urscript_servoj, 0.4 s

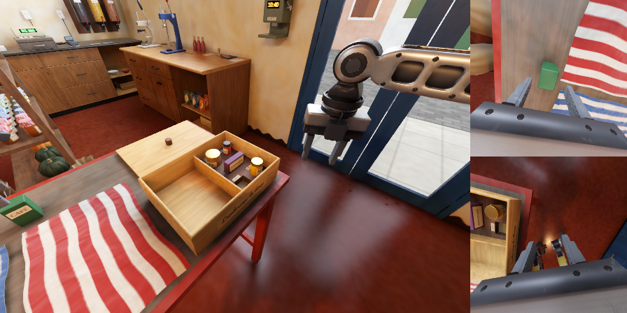R joints 105 42 -98 98 101 -91 68, 459 -183 1002, 0 0 -100, -22 -98 0, 52. L joints 97 83 -103 65 94 -84 -58, 372 624 912, 0 0 -100, -64 -77 0, 65. Torso joints 393. Base. Head 3 40. Camera 125 4 1276, 76 4 -64, 5 -100 0
servoj([1.8265, 0.7346, -1.7049, 1.7066, 1.7605, -1.5842, 1.1815]) # right
rq_move(134) # right
servoj([1.6861, 1.4485, -1.8024, 1.1334, 1.6342, -1.4702, -1.0082]) # left
rq_move(105) # left
set_torso([0.393])
set_base([0.000, 0.000, 0.0000])
set_head([0.0519, 0.7003])

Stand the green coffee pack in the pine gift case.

servoj([1.5937, 1.4342, -1.8286, 1.1135, 1.6805, -1.3598, -1.0205]) # left
rq_move(112) # left
set_head([0.0527, 0.7026])
